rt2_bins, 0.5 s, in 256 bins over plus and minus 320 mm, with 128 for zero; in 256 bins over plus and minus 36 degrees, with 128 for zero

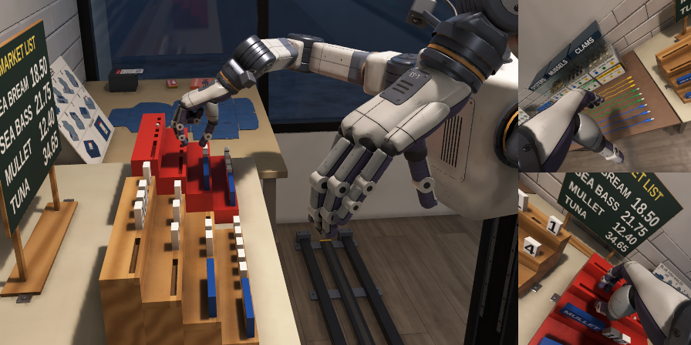R 536 -319 180, 17 -3 -99, 96 -20 17, 23, tips 15 28 124, 24 66 126, 7 65 125, -10 41 65, -22 39 59. L 512 433 365, 0 0 -100, -100 0 0, 96, tips 15 12 123, 21 -106 124, 4 -106 125, -13 -107 122, -28 -104 102. Camera 778 891 620, -28 -88 -39, -95 31 -1

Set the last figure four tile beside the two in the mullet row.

0 149 178 128 125 123 127 195 128 128 128 128 128 128 128 128 128 128 128 128 128 128 128 128 128 128 128 128 128 0 128 128 128 128 128 128 128 128 128 128 128 128 128 128 128
